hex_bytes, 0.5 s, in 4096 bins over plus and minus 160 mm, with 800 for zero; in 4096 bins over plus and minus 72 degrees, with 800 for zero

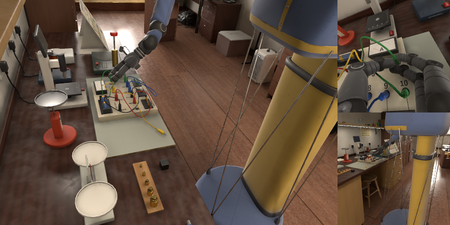R -232 604 1067, -68 65 -34, -17 30 94, 0, tips 0 -9 158, 15 15 162, -15 0 158. Base. Camera 1431, 5 59 81, 100 -9 0

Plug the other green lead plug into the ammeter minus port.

7D580D81E7FC8077F9FFF800800800800800800800800800800800800
